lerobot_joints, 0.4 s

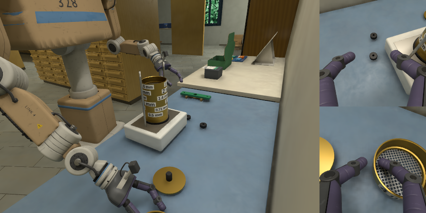R joints 19 21 -42 37 8 4 128, 502 -363 24, 80 4 -59, 11 -99 9, 17, tips 0 -17 146, 0 17 147. L joints -12 18 -5 107 -32 -29 108, 406 191 183, 70 -44 -57, -53 -85 0, 58, tips 0 37 146, 0 -37 147. Torso joints 667. Base. Camera 617 -617 461, -31 84 -44, 95 32 -6
{"right_j1.pos": 18.6, "right_j2.pos": 21.4, "right_j3.pos": -42.4, "right_j4.pos": 37.1, "right_j5.pos": 8.1, "right_j6.pos": 4.1, "right_j7.pos": 128.3, "right_grip.pos": 14, "right_thumb_x.pos": 0.0, "right_thumb_y.pos": -17.1, "right_thumb_z.pos": 145.7, "right_index_x.pos": 0.0, "right_index_y.pos": 16.6, "right_index_z.pos": 146.6, "left_j1.pos": -12.0, "left_j2.pos": 17.9, "left_j3.pos": -5.4, "left_j4.pos": 107.1, "left_j5.pos": -32.2, "left_j6.pos": -29.5, "left_j7.pos": 108.2, "left_grip.pos": 46, "left_thumb_x.pos": 0.0, "left_thumb_y.pos": 37.3, "left_thumb_z.pos": 146.0, "left_index_x.pos": 0.0, "left_index_y.pos": -37.2, "left_index_z.pos": 146.9, "t1.pos": 666.9, "forward.pos": 0.0, "left.pos": 0.0, "turn_left.pos": 0.0}

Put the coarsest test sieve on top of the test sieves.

{"right_j1.pos": 18.7, "right_j2.pos": 21.2, "right_j3.pos": -42.4, "right_j4.pos": 36.6, "right_j5.pos": 8.1, "right_j6.pos": 4.2, "right_j7.pos": 128.3, "right_grip.pos": 3, "right_thumb_x.pos": 0.0, "right_thumb_y.pos": -10.3, "right_thumb_z.pos": 145.7, "right_index_x.pos": 0.0, "right_index_y.pos": 8.7, "right_index_z.pos": 146.7, "left_j1.pos": -12.0, "left_j2.pos": 17.9, "left_j3.pos": -5.4, "left_j4.pos": 107.1, "left_j5.pos": -32.2, "left_j6.pos": -29.5, "left_j7.pos": 108.2, "left_grip.pos": 46, "left_thumb_x.pos": 0.0, "left_thumb_y.pos": 37.1, "left_thumb_z.pos": 146.0, "left_index_x.pos": 0.0, "left_index_y.pos": -37.4, "left_index_z.pos": 146.9, "t1.pos": 666.9, "forward.pos": 0.1, "left.pos": -0.2, "turn_left.pos": 0.0}
